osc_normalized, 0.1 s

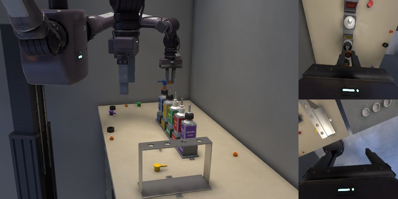R 376 -400 450, 0 0 -100, 0 -100 0, 110. L 480 378 271, -1 0 -100, -95 -30 1, 18. Base. Camera 489 -1134 634, -7 95 -29, 100 8 1

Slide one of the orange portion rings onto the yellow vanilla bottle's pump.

[0.000, 0.000, 0.000, 0.000, 0.000, 0.000, -1.00, 0.001, 0.007, -0.016, 0.000, 0.000, 0.000, 0.85, 0.000, 0.000, 0.000]
